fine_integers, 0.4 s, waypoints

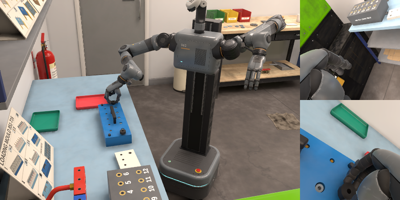R 521 -360 76, 1 0 -100, 56 -83 1, 24, tips 15 25 123, 25 66 124, 6 65 124, -13 42 57. L 424 405 330, -1 0 -100, -100 -7 1, 96, tips 17 13 122, 29 -106 123, 6 -107 125, -18 -107 121. Base. Camera 1854 580 928, -79 -41 -46, -46 89 1
52069,-35963,7581,30009,9144,135,2387,1506,2533,12299,2528,6635,12444,560,6505,12425,-1347,4194,5665,42441,40492,33010,22978,-21355,-67,9600,1693,1268,12195,2906,-10599,12348,560,-10691,12459,-1799,-10701,12100,0,0,0

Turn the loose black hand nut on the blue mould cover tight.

52054,-35969,7571,30426,7528,75,876,1843,3860,11990,2437,6049,12295,560,6205,12325,-1347,4294,5665,42419,40420,33040,22977,-21357,-68,9600,1693,1267,12195,2906,-10599,12349,560,-10690,12459,-1799,-10701,12099,-6,0,-1
